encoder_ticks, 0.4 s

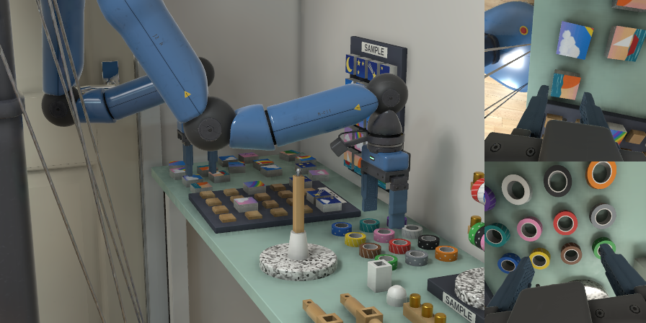R joints 17 23 82 0 -105 -17, 549 -362 77, 0 0 -100, 0 -100 0, 94. L joints -21 -12 122 0 -109 112, 334 119 58, 0 0 -100, 100 1 0, 46. Torso joints 709. Base. Camera -149 -1628 568, 31 91 -26, 95 -32 -1
2245,2308,2985,2048,851,1851,94,1811,1910,3432,2048,803,3317,46,709,0,0,2048

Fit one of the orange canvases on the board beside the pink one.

2245,2308,2985,2048,851,1851,94,1812,1900,3370,2048,875,3322,56,709,0,0,2048
